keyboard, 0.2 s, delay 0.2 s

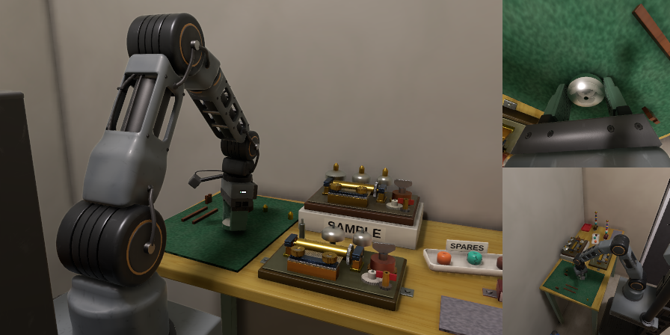R -44 371 917, -9 100 -3, -32 0 95, 54. Base. Camera 1261, 0 25 97, 100 1 0

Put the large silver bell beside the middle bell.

> d18 r31 s14 x6
